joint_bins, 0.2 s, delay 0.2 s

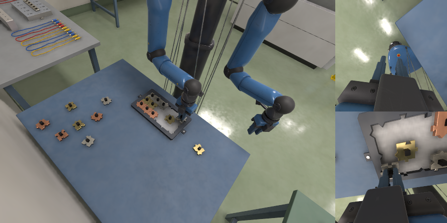R joints -42 -6 112 0 -106 72, 313 -2 51, 0 0 -100, -49 -87 0, 13. L joints 31 -9 122 0 -113 -17, 328 364 88, 0 0 -100, 24 -97 0, 28. Torso joints 762. Base. Camera 834 -70 791, -58 -2 -81, -20 97 12

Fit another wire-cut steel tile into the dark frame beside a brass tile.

127 127 128 128 129 129 0 128 128 128 128 128 128 75 128 128 128 128
